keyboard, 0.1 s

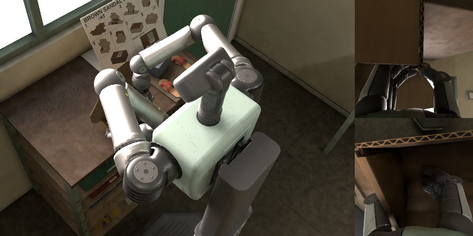R -32 1487 1082, 3 100 4, -63 5 -78, 52, tips 0 -41 145, 23 27 145, 0 29 145, -23 28 145. L -158 1430 948, -62 62 48, -63 -2 -78, 4, tips 0 10 142, 23 -12 146, 0 -12 146, -23 0 142. Base. Camera 2348, 7 81 58, 100 -8 0

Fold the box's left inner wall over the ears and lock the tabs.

L> f3 x4
